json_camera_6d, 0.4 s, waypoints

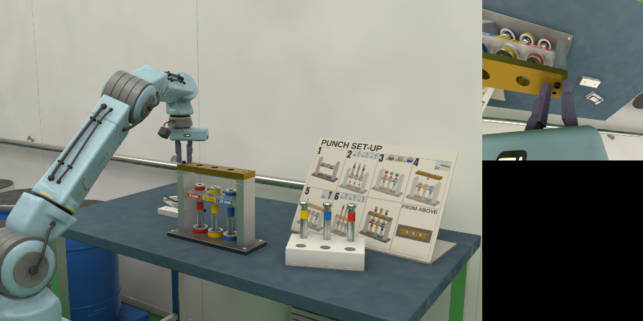R -171 -6 1516, 0 98 18, -99 -3 15, 19. Base. Camera 497, 0 -98 -18
{"arm": {"position": [-0.171, -0.006, 1.516], "rotation": [-0.155, 0.180, -0.971, -0.988, -0.026, 0.153], "gripper": 0.019}, "base": [0.000, 0.000, 0.000]}

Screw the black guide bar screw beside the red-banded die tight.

{"arm": {"position": [-0.169, -0.005, 1.510], "rotation": [0.635, 0.136, -0.760, -0.772, 0.121, -0.623], "gripper": 0.019}, "base": [0.000, 0.000, 0.000]}
